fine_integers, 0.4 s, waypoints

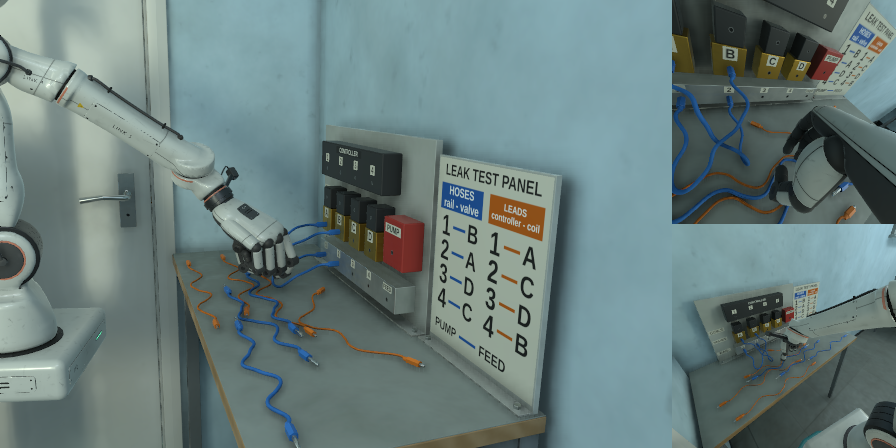R 553 97 50, 11 19 -97, 86 -52 0, 12, tips 24 43 155, 25 89 157, 9 62 105, -14 57 94, -30 56 85. Base. Camera 545 -1131 436, 12 97 -21, 99 -12 2
55304,9687,4986,-26250,-14817,-2936,1153,2437,4253,15462,2482,8919,15684,864,6153,10543,-1387,5713,9372,-3043,5578,8499,0,0,0

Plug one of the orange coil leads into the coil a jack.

63553,11891,2866,-26170,-14841,-3025,887,2410,4411,15464,2449,8807,15674,922,6172,10462,-1389,5718,9349,-3015,5580,8513,-23,-56,1
